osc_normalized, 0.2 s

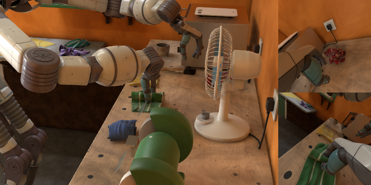R 713 -58 870, -1 1 -100, -2 100 1, 11, tips 22 46 151, 30 76 153, 6 78 153. L 872 197 992, 1 -1 -100, -77 -64 0, 43, tips 21 -26 153, 30 -90 155, 6 -90 155. Base. Camera 956 -1598 1614, -16 89 -42, 98 18 1

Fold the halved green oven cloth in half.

[-0.001, 0.001, 0.043, 0.000, 0.000, 0.000, 0.83, 0.000, 0.000, 0.000, 0.000, -0.006, 0.000, 0.000, 0.000, 0.000, 0.000, 0.000, 0.000, 0.000, 0.000, 0.000, 0.27, 0.000, 0.000, 0.000, 0.000, 0.000, 0.000, 0.000, 0.000, 0.000, 0.000, 0.000, 0.000]
